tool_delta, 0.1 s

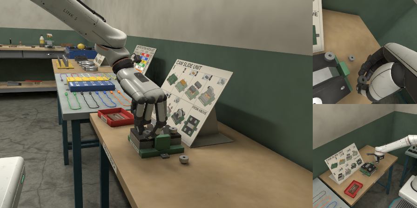R -15 293 767, 0 100 -1, 82 0 -58, 17, tips 22 46 176, 33 85 178, 9 83 178, -15 61 79, -31 59 72. Base. Camera 389, 1 26 97, 100 -4 0

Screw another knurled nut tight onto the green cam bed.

R525476481501501487485t500516495i499492497m500491496r500501500l501500500 B500500500
